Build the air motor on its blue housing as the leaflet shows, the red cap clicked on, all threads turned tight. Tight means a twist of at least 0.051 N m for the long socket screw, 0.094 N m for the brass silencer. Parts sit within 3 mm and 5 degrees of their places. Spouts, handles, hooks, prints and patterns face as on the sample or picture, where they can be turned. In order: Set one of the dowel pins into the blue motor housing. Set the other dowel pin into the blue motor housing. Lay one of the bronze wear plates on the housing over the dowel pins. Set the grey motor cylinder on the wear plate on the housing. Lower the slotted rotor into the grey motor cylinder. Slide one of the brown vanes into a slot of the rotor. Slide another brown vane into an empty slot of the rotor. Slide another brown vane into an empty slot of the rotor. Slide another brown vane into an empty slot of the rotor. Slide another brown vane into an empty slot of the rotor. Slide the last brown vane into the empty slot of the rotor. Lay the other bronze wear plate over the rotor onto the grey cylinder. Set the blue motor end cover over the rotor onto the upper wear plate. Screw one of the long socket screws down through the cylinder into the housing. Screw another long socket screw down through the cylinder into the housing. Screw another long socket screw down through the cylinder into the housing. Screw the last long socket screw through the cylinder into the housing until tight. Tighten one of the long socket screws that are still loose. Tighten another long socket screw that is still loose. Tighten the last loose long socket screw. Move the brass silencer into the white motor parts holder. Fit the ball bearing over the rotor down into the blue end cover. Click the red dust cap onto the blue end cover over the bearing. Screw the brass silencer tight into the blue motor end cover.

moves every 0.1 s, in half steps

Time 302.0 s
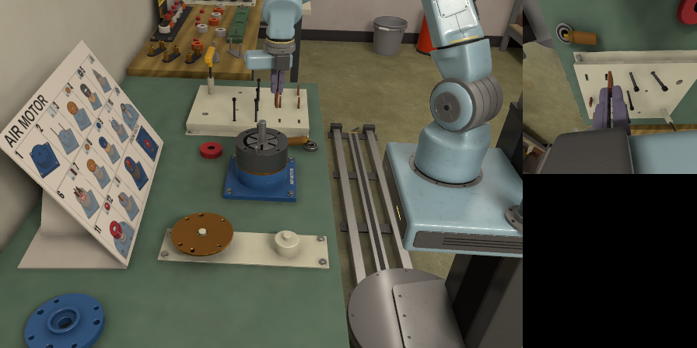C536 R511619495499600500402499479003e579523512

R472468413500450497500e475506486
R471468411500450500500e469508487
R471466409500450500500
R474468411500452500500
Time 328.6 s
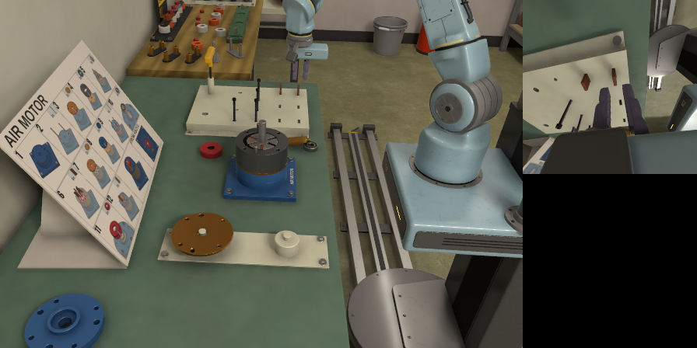C536 R526633548499600500600501496017e578526517

R503532500
R504530501
R506518500
R504510498
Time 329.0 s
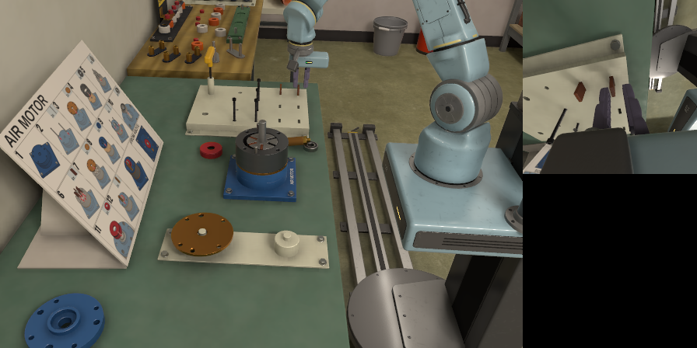C536 R527639548499600500600501496017e576528519

hold
hold
R500500500501500498483
hold
hold
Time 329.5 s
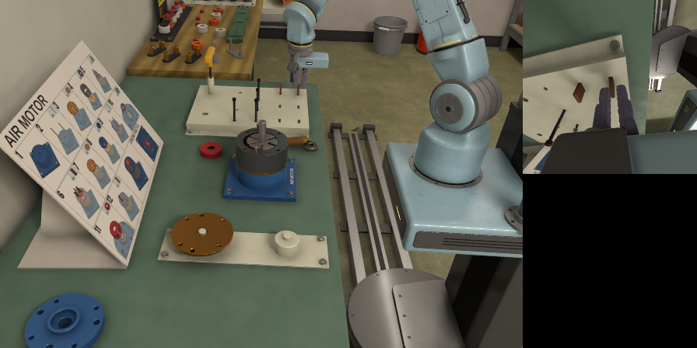C536 R527639548499600500600501496004e575528519

hold
hold
hold
hold
hold
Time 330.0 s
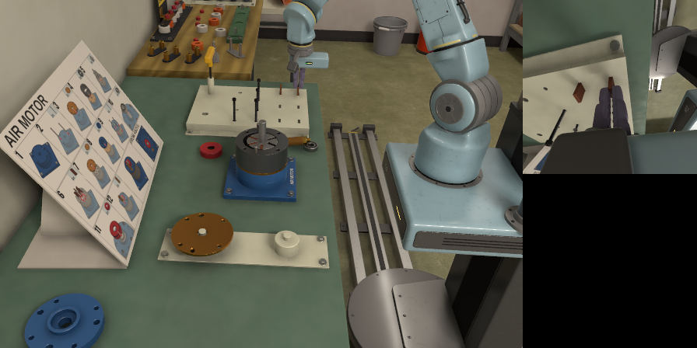C536 R527639548499600500600501496003e575528519

R500482500
R498464496500498500500e521486491
R494464474500484500500e522482484
R489472448499468502500e514482475
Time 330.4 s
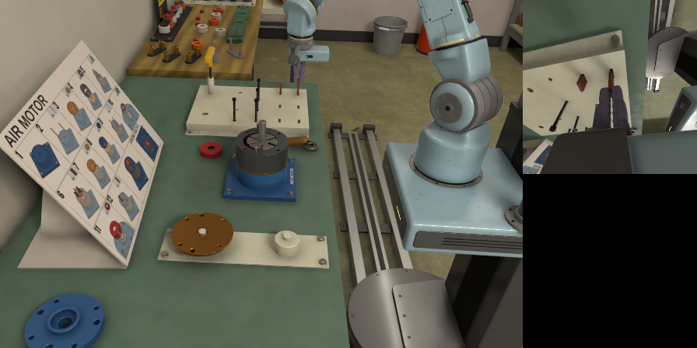C536 R527634546499600500600501501004e578526517

R485474423500452500500
R482474411500442500500
R480476406498440499500
R480476404500438500500
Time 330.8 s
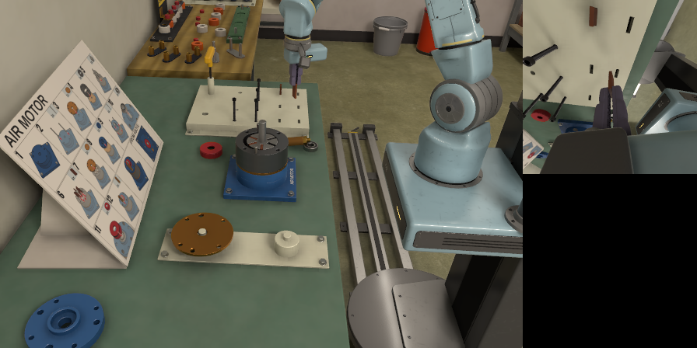C536 R523628527499600500591501541003e580521508

R479474402500438500500
R480476404500438500500
R480476404500438500500
R480474404500438500500e501494477
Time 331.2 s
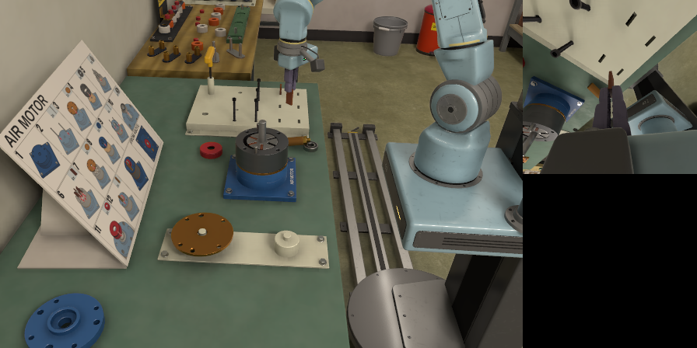C536 R519622505499600500562500578003e581518500

R480474404500440500500
R480476404498440499500
R480476404498440499500
R477476404499438502500
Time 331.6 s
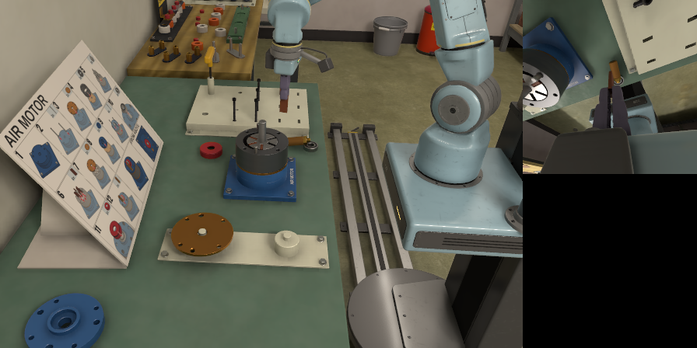C536 R514617483500600500519500598003e580517495

R480476404499438502500
R479474402500438500500
R481478409500442500500e470510492
R483482416500446500500e467512495
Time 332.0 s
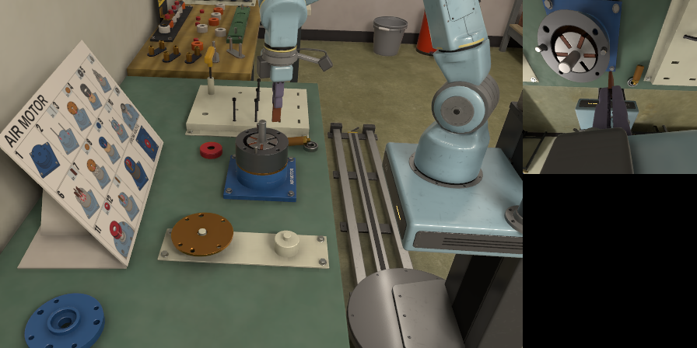C536 R510611462499600500473500596003e575519492

R487496439500460500500e469514497
R492514464499478502500
R498520487499492502500
R500516497500498500500
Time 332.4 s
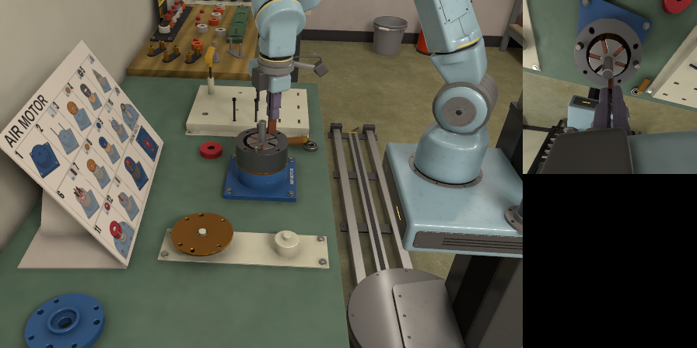C536 R508613453499600499454500589003e569521491

hold
hold
hold
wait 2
R502506501
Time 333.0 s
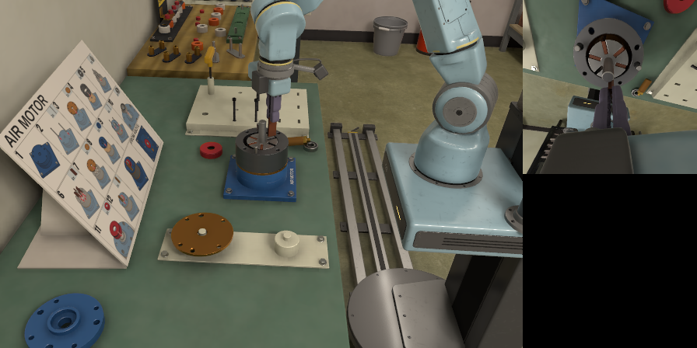C536 R508614453499600499454500589003e568521491

R502512501
R500514500
R500512500
R500506500501500498500
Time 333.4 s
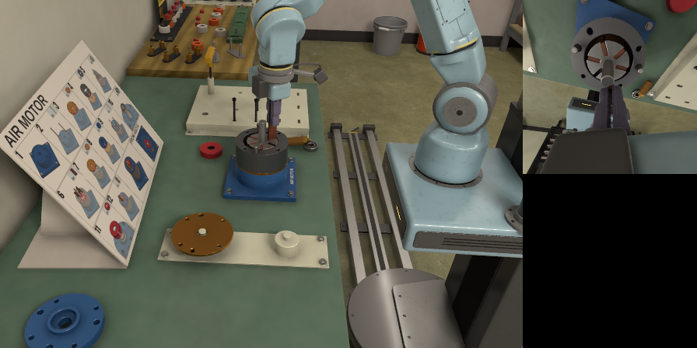C536 R509617453499600499454500589003e567522492

hold
hold
hold
R500512500
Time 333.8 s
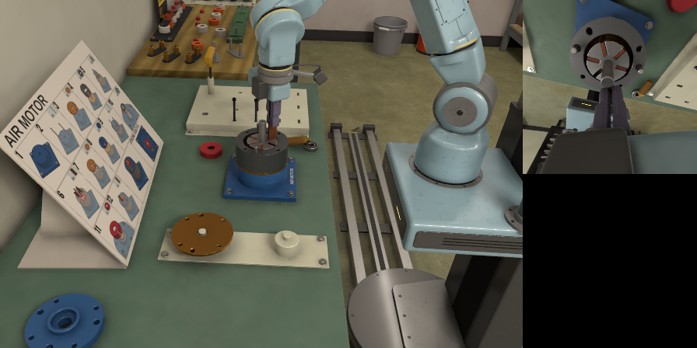C536 R509617453500600500454500589003e566522491

R500524500
R497528500
R498528499
R498526499
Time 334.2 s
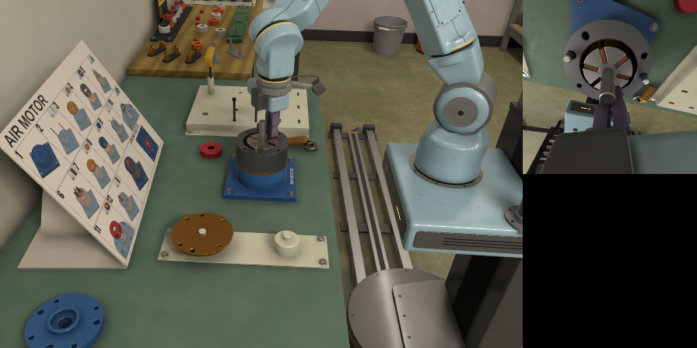C536 R508623453500600500454500589003e563524492

R500520500
R500510500
hold
R500500500
hold
R500500500500500500510
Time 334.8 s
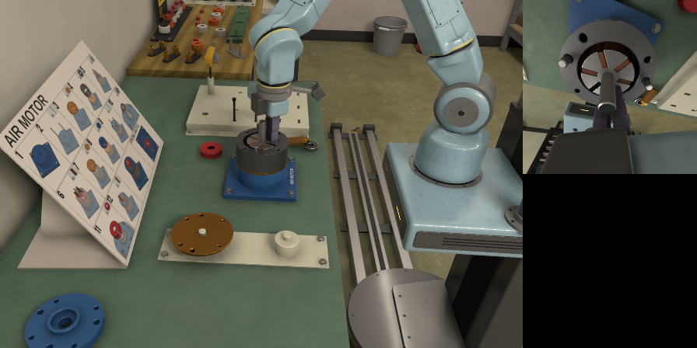C536 R508625453500600500454500589003e561525492

R500500500500500500507
hold
hold
hold
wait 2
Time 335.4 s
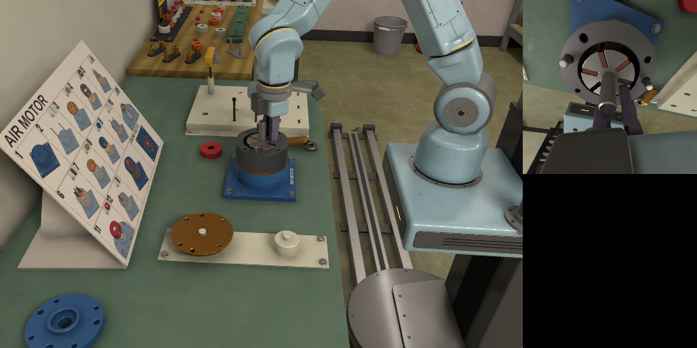C536 R508625453500600500454500589013e561525492

R500482500
R502466504500504500504
R503468527500518500500
R504480554500534500500
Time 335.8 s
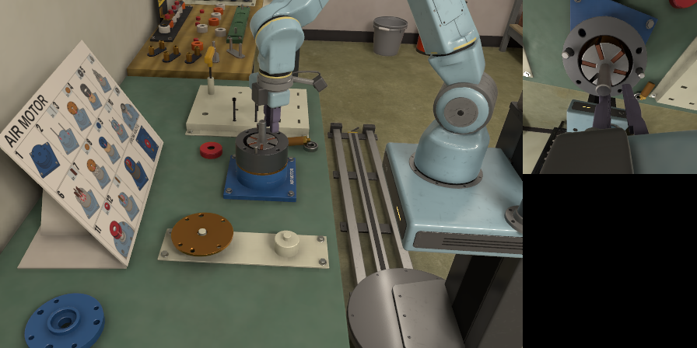C536 R509620455500600500459500591017e566523492

R504496581500550500500
R504510596500560500500e526492525
R506518606500566500500e519496530
R508518604500566500500e517498526
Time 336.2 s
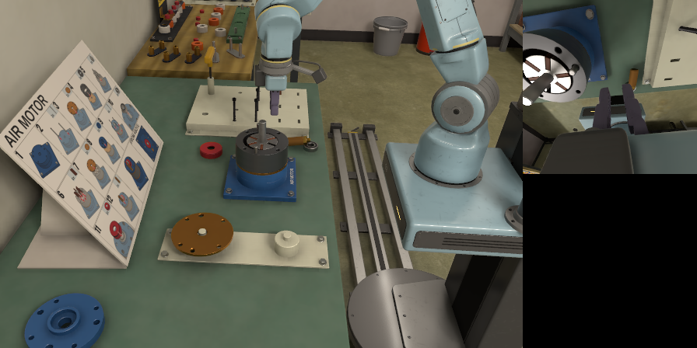C536 R509621476500600500502500600017e572521496

R507516602500564500500e514500523
R506518603500566500500e510504525
R508518604500566500500e506506526
R508518604500566500500e502508528
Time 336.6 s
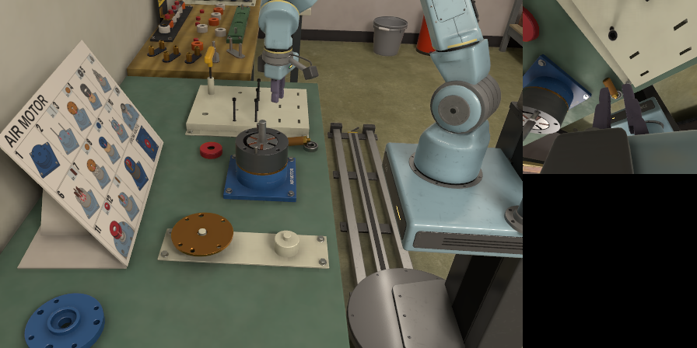C536 R511625498500600499550501586017e574522502

R506516603502564501500e499510531
R505516602500564500500
R507516602500564500500
R508518604500566500500
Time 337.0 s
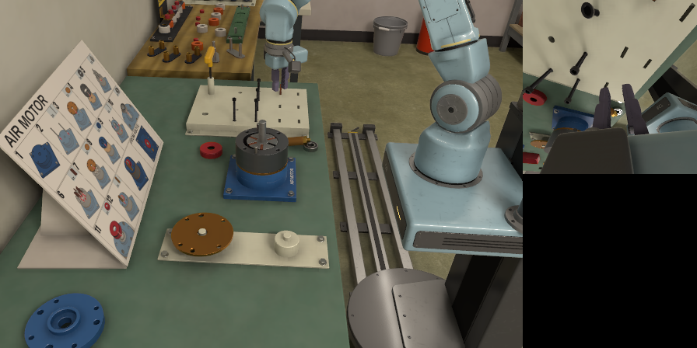C536 R512629522499600499586501551017e574524509

R506518600500564500500
R504516599500562500500
R506512582501550498500
R506510558500536500500
